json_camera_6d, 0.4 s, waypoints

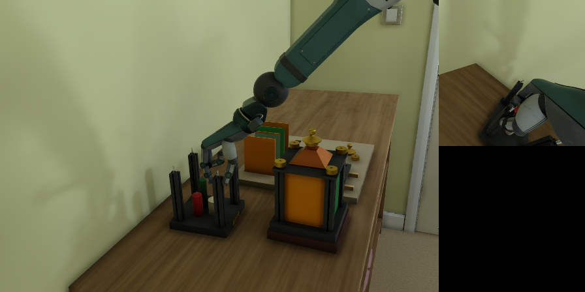R -4 75 932, -1 98 21, -93 -9 35, 10, tips 16 29 124, 16 63 126, 7 45 63. Base. Camera 1353, -6 -92 -38
{"arm": {"position": [-0.004, 0.075, 0.932], "rotation": [-0.360, 0.194, -0.913, -0.933, -0.089, 0.349], "gripper": 0.010, "thumb": [0.016, 0.029, 0.124], "index": [0.016, 0.063, 0.126], "middle": [0.007, 0.045, 0.063]}, "base": [0.000, 0.000, 0.000]}

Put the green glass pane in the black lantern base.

{"arm": {"position": [-0.004, 0.075, 0.932], "rotation": [-0.360, 0.194, -0.913, -0.933, -0.089, 0.349], "gripper": 0.020, "thumb": [0.016, 0.022, 0.124], "index": [0.016, 0.071, 0.126], "middle": [0.006, 0.044, 0.072]}, "base": [0.000, 0.000, -0.001]}
